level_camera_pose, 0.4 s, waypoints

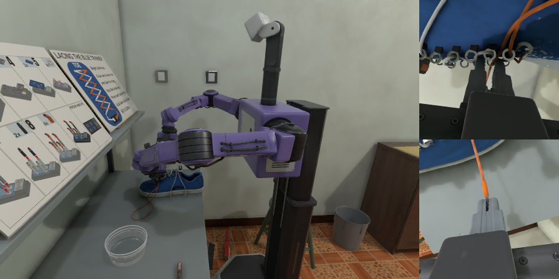R -215 444 1050, -9 96 -25, -100 -8 5, 2. L -213 474 933, 13 63 77, -98 17 3, 12. Base. Camera 567, 1 31 95, 100 -2 0
R446611512491596475400492505002 L447618483513563577402517503012 B500500500

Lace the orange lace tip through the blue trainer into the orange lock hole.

R444579513469594486405470507000 L447617483513563577402517502012 B500500499
